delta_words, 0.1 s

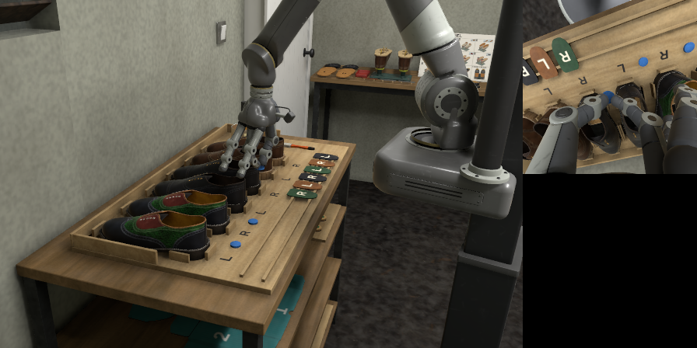R 3 489 1272, -1 100 0, -64 -1 -77, 3, tips 0 -14 176, 30 111 168, 0 12 178, -30 111 168. Base. Camera 641, 1 39 92, 100 -2 0

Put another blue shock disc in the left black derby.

R left 24 up 6 near 4 cw 19 tipright 1 close 2t500503499i500501499m500495498r500500500 B500500500
